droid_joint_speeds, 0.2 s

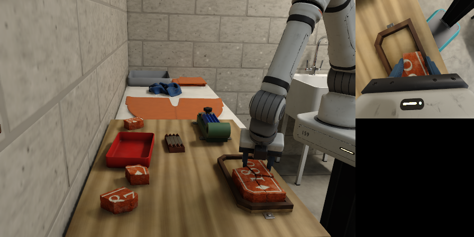R joints -13 39 115 -19 48 159, 466 37 47, -28 -31 -91, -76 65 1, 56. Torso joints 557. Base. Camera 1018 586 436, -44 -84 -32, -89 45 3

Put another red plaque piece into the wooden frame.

[-0.01, 0.06, -0.01, -0.01, -0.04, 0.03, 0.35, 0.000, 0.000, 0.000, 0.00]
